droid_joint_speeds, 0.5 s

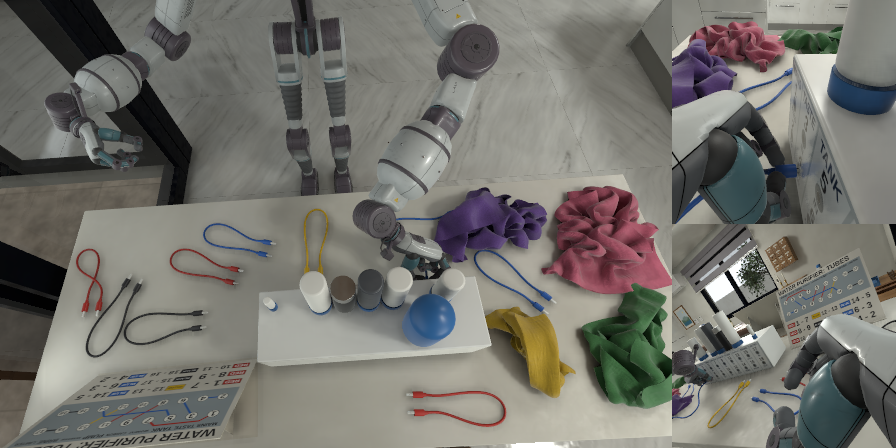R joints -2 32 34 98 106 -77 -7, 476 -471 185, 7 90 -43, 98 1 18, 12, tips 24 35 133, 26 81 135, 8 54 93. L joints 73 29 -87 67 26 -88 161, 854 296 36, 53 8 -84, 17 -99 1, 0, tips 20 -50 132, 26 -78 135, 9 -56 79. Torso joints 553. Base. Camera 1108 91 970, -43 -2 -90, 5 100 -5

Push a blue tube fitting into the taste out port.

[0.00, 0.00, 0.00, 0.00, 0.00, 0.00, 0.00, 0.90, 0.000, 0.000, 0.000, 0.000, 0.000, 0.000, 0.000, 0.000, 0.000, 0.00, 0.00, 0.00, 0.02, -0.01, -0.01, 0.01, 1.00, -0.008, 0.013, 0.011, -0.004, -0.013, 0.011, 0.000, 0.000, 0.000, 0.000, 0.000, 0.000, 0.000]
